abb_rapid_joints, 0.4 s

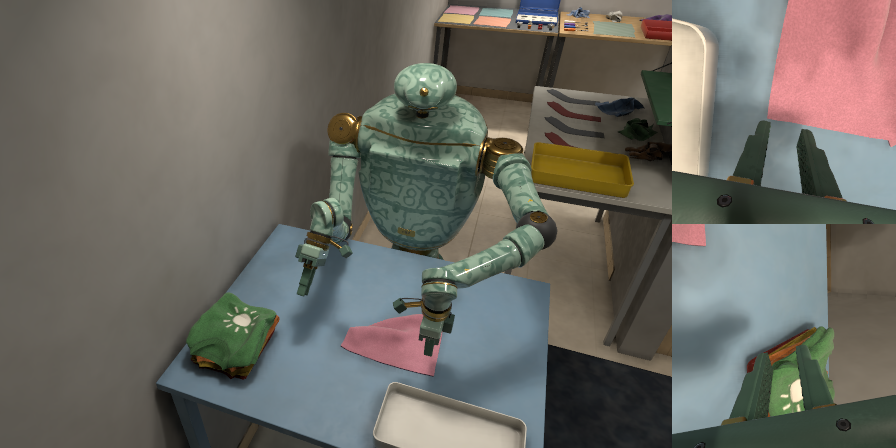R joints 42 -7 -13 108 33 -126 -43, 602 -147 160, 65 -5 -76, 76 13 64, 24. L joints 96 29 -96 72 120 -99 -13, 594 196 93, 0 0 -100, -100 -6 0, 27. Torso joints 283. Base. Camera 1412 317 1072, -73 -33 -60, -40 92 -2
T_ROB_R: MoveAbsJ [41.8,-7.5,-13.4,107.5,32.6,-126.4,-42.9], vmax, fine, tool0;
T_ROB_R: g_MoveTo 24.4;
T_ROB_L: MoveAbsJ [96.3,29.4,-95.5,72.3,119.9,-99.0,-13.3], vmax, fine, tool0;
T_ROB_L: g_MoveTo 27.1;
Set_torso [282.8];
Set_base [0.0,0.0,0.0];

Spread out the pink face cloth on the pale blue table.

T_ROB_R: MoveAbsJ [41.8,-7.4,-13.3,107.5,32.7,-126.3,-43.0], vmax, fine, tool0;
T_ROB_L: MoveAbsJ [95.9,22.4,-95.1,66.4,120.5,-99.9,-13.1], vmax, fine, tool0;
Set_base [-4.5,24.2,1.3];
